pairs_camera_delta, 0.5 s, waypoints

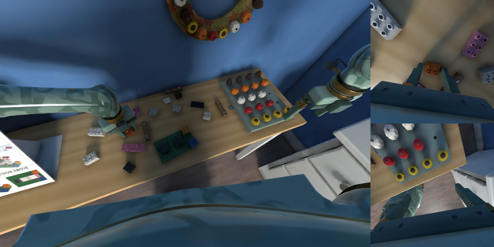R 408 -32 460, 0 47 88, 99 -12 6, 110. L -240 30 568, 1 47 88, 79 -54 28, 46. Base. Camera 530, 0 -47 -88

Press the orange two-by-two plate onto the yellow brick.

R: position x=+0 y=+0 z=+0 rotation rx=-0.2 ry=-0.1 rz=+0.1 | L: position x=+0 y=+0 z=+1 rotation rx=+0.0 ry=-0.2 rz=-0.5 grip=-36 | base forward=+0 left=+0 turn_left=+0.0
